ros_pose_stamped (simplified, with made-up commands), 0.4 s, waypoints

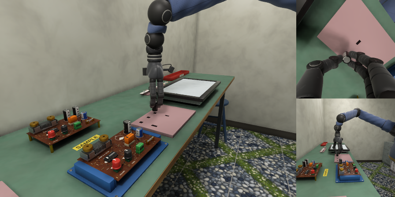R 754 -70 61, 1 -1 -100, -79 61 -1, 12, tips 0 -18 176, 15 18 178, -15 16 178. Camera 279 472 311, 65 -69 -31, -73 -69 -1
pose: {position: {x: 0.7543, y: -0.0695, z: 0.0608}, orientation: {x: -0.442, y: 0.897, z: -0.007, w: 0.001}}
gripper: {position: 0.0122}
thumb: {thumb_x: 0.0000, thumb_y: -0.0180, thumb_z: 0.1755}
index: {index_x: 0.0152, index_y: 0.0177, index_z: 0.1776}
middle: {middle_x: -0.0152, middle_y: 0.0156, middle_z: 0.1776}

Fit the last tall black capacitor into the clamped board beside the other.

pose: {position: {x: 0.7540, y: -0.0697, z: 0.0748}, orientation: {x: -0.441, y: 0.897, z: -0.008, w: 0.001}}
gripper: {position: 0.0000}
thumb: {thumb_x: 0.0000, thumb_y: -0.0015, thumb_z: 0.1682}
index: {index_x: 0.0152, index_y: 0.0042, index_z: 0.1726}
middle: {middle_x: -0.0152, middle_y: 0.0035, middle_z: 0.1729}
